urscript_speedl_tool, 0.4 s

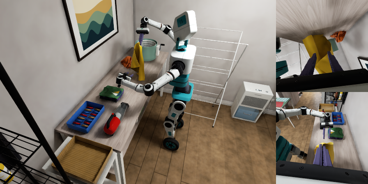R 18 673 1646, -19 72 -67, -92 10 37, 2. L -87 926 1459, 33 31 89, -90 -20 40, 45. Base. Camera 1111, 0 62 78, 100 0 0

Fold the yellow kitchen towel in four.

speedl(in_tool([0.063, 0.062, 0.011, 0.13, 0.11, -0.39]), a=5) # right
rq_move(255) # right
speedl(in_tool([-0.004, -0.035, -0.029, -0.19, -0.20, -0.46]), a=5) # left
rq_move(157) # left
set_base([0.000, 0.000, 0.000])
